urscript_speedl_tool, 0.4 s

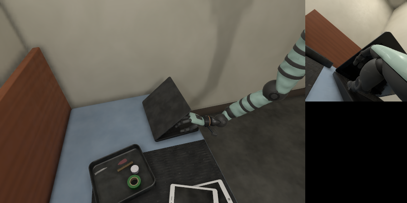R 81 774 670, -87 49 -7, -49 -87 -4, 47, tips 15 17 125, 23 79 126, 5 80 125, -14 80 122, -35 80 109. Base. Camera 828, -6 65 76, 100 9 0

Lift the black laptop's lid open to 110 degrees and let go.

speedl(in_tool([0.001, -0.019, 0.012, 0.00, 0.00, 0.00]), a=5)
rq_move(112)
set_thumb([0.000, -0.007, 0.000])
set_index([0.000, 0.000, 0.000])
set_middle([0.000, 0.000, 0.000])
set_ring([0.000, 0.000, 0.000])
set_little([0.000, 0.000, 0.000])
set_base([0.000, 0.000, 0.000])
